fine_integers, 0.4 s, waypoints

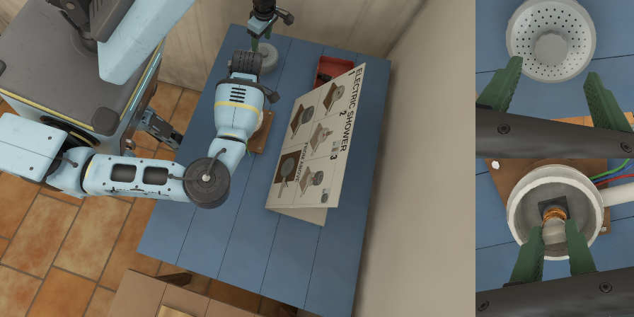R 372 123 133, 0 0 -100, 0 -100 0, 23. L 339 407 111, 0 0 -100, -34 -94 0, 65. Base. Camera 499 -315 920, -12 32 -94, 95 31 -1
37245,12287,13323,-31366,-19,-74,2273,33879,40725,11146,30917,-5368,-27,6474,0,0,0

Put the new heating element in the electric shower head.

37243,12277,13323,-31339,-31,-85,4373,34813,40925,8726,30916,-5369,-34,6474,-50,-40,1
